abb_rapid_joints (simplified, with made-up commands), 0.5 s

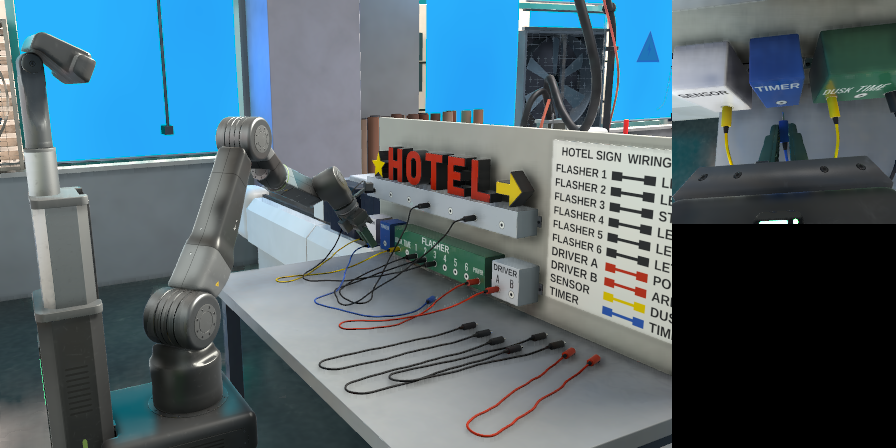R joints -38 43 68 -30 44 55, 687 314 930, 56 0 -83, -1 -100 0, 12. Torso joints 337. Base. Camera -210 -1261 1383, 44 87 -21, 89 -45 -2
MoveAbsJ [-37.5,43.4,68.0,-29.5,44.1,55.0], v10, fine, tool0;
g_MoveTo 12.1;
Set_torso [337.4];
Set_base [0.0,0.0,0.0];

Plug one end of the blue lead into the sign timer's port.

MoveAbsJ [-36.9,45.0,65.9,-30.3,43.9,54.7], v40, fine, tool0;
g_MoveTo 0.5;
Set_base [0.1,0.0,0.0];
